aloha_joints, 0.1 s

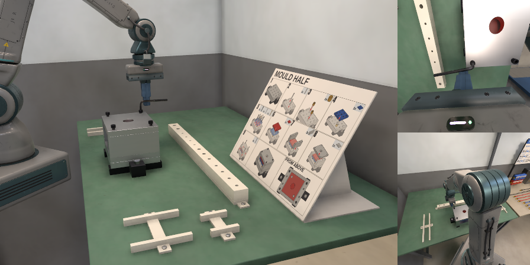R joints 43 14 11 115 -3 52 -82, 413 -235 1010, 0 0 -100, -78 63 0, 0. Torso joints 508. Base. Camera -533 -1006 1263, 82 50 -29, 51 -86 -3
[0.756, 0.238, 0.192, 2.001, -0.057, 0.908, -1.427, 0.00, 0.508, 0.000, 0.000, 0.000]

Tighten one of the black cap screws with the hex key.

[0.807, 0.236, 0.160, 2.003, -0.038, 0.901, -1.458, 0.00, 0.509, 0.000, 0.000, 0.000]
